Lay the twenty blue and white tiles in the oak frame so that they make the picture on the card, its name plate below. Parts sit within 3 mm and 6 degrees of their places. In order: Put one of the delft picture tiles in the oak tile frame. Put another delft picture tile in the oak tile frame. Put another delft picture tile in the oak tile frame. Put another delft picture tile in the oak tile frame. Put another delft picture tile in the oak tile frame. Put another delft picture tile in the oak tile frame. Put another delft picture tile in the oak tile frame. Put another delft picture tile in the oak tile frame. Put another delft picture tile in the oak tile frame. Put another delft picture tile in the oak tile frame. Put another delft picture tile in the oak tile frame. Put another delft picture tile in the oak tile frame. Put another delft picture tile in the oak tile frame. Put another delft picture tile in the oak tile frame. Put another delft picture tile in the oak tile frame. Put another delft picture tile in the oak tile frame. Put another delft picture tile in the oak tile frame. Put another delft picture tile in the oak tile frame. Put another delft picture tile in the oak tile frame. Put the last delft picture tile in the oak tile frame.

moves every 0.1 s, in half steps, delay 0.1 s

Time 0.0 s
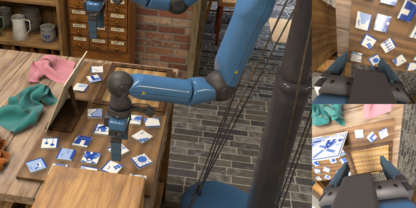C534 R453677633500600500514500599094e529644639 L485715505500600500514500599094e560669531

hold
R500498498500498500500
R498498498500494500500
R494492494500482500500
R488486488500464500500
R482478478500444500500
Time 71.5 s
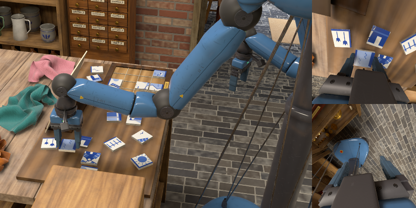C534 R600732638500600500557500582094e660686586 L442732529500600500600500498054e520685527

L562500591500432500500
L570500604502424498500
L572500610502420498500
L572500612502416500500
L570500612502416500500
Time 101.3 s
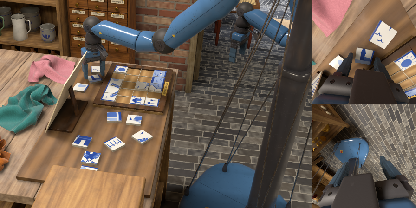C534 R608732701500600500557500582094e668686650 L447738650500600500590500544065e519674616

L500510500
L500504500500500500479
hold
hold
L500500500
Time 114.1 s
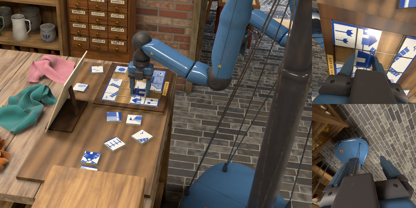C534 R608732701500600500557500582094e668686650 L497737620500600500401500514056e569697592

hold
L500498500
L500490500
L500480500
L498478496
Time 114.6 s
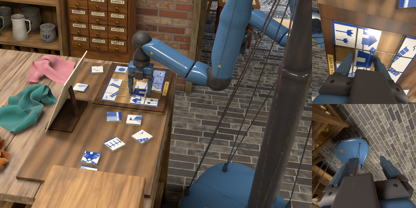C534 R608732701500600500557500582094e668686650 L497735620500600500401500514066e569697592

L496480488
L489484472
L481490452
L472496427
L466500405
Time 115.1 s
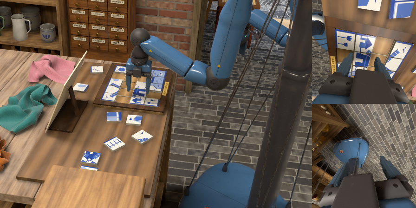C534 R608732701500600500557500582094e668686650 L494731612500600501401500514066e567697592

L462500393
L458500387
L457500385
L457500385
L456500387
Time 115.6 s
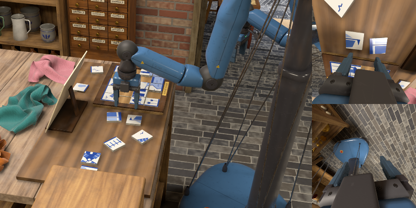C534 R608732701500600500557500582094e668686650 L483731583500600501401500514066e558696588

L455498385
L455498385
L457500385
L457500385
L455500385
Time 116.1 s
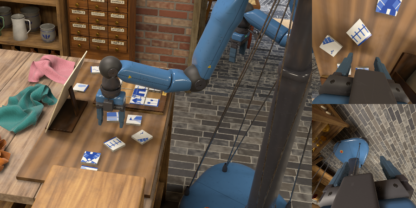C534 R608732701500600500557500582094e668686650 L471731552500600501401500514066e542691577

L458508391
L462516399
L468516419
L477510440
L485504464
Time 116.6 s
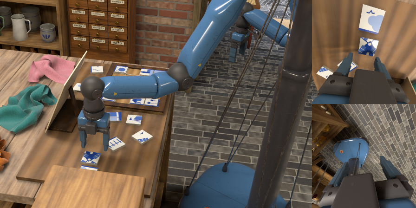C534 R608732701500600500557500582094e668686650 L462734527500600501401500514066e531683566

L492500484
L498500496
hold
L500500500
hold
